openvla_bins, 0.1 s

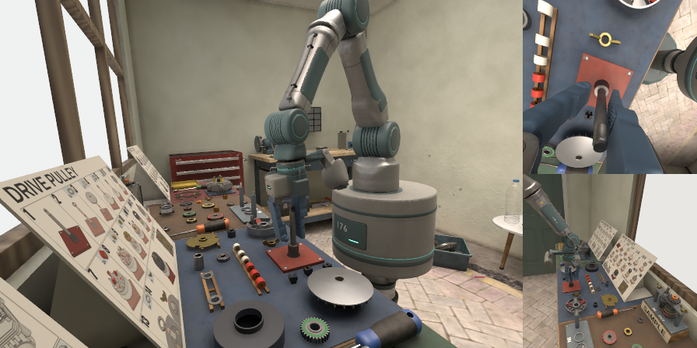R 86 139 600, 12 97 19, 91 -19 38, 31. Base. Camera 300, -5 -99 -16

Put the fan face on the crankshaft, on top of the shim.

127 110 125 128 128 128 88 128 128 128
